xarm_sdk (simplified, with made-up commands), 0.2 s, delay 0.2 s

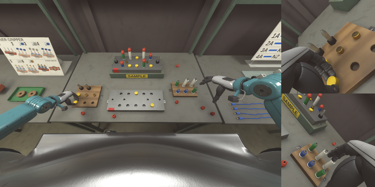R 360 -367 202, 0 0 -100, 98 20 0, 96, tips 15 -12 123, 23 106 124, 6 106 125. L 378 459 37, 0 1 -100, -100 0 0, 16, tips 15 -30 124, 24 -60 125, 7 -62 125. Base. Head 0 60. Camera 96 0 636, 50 0 -87, 0 -100 0
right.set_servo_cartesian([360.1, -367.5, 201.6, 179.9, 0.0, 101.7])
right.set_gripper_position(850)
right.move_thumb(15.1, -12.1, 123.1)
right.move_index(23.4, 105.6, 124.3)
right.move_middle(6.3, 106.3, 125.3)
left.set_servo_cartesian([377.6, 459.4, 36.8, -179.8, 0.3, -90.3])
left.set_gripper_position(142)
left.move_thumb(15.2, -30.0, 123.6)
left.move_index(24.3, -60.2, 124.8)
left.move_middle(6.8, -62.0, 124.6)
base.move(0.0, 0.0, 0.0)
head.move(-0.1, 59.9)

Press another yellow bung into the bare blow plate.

right.set_servo_cartesian([360.1, -367.4, 201.3, 179.8, -0.1, 101.7])
right.move_thumb(15.0, -12.0, 123.1)
right.move_index(22.7, 105.6, 124.3)
right.move_middle(6.2, 106.3, 125.3)
left.set_servo_cartesian([377.7, 459.3, 38.8, -179.8, 0.3, -90.3])
left.set_gripper_position(9)
left.move_thumb(17.1, -48.8, 117.5)
left.move_index(22.7, -51.5, 121.6)
left.move_middle(6.3, -53.5, 120.7)
base.move(0.0, -0.1, 0.0)
